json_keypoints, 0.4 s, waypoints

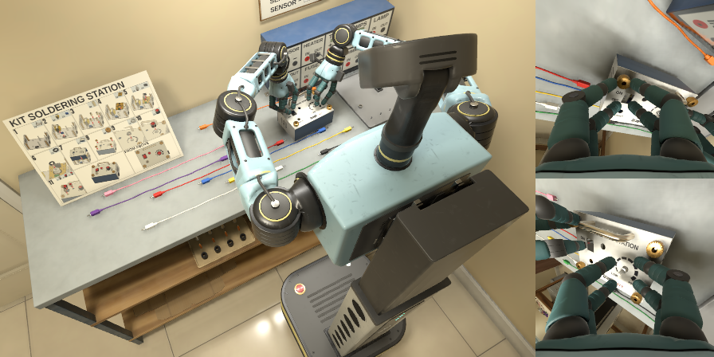R 530 -140 93, -14 48 -87, 25 -83 -50, 23, tips 19 -19 131, 19 20 131, -19 20 131, -19 -19 131. L 547 -32 94, -7 -15 -99, 47 -88 11, 15, tips 18 14 131, 19 -17 131, -19 -12 131, -19 13 131. Base. Camera -211 353 963, 51 -20 -84, -43 -90 -5
{"right": {"points": [546.9, -197.7, 197.1, 524.3, -122.6, 103.9, 535.0, -158.0, 82.5], "thumb": [18.5, -19.3, 131.4], "index": [18.6, 19.7, 131.1], "middle": [-18.6, 19.6, 131.1], "ring": [-18.6, -19.3, 131.2]}, "left": {"points": [555.0, -13.7, 211.8, 555.2, -47.7, 95.4, 538.8, -16.8, 91.6], "thumb": [18.4, 14.1, 131.1], "index": [18.6, -17.2, 131.2], "middle": [-18.6, -12.4, 131.1], "ring": [-18.6, 12.6, 130.9]}, "base": [0.0, 0.0, 0.000]}

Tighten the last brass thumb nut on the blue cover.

{"right": {"points": [547.4, -198.5, 183.3, 521.3, -114.2, 95.8, 537.4, -167.5, 63.4], "index": [18.6, 41.4, 134.0], "middle": [-18.6, 47.4, 134.0], "ring": [-18.6, -18.8, 131.3]}, "left": {"points": [557.3, -14.5, 208.5, 558.5, -48.9, 92.1, 539.5, -18.1, 88.5], "thumb": [18.4, 15.4, 131.0], "index": [18.6, -17.4, 130.9], "middle": [-18.6, -4.5, 131.1], "ring": [-18.6, 4.6, 131.0]}, "base": [0.0, 0.1, 0.000]}
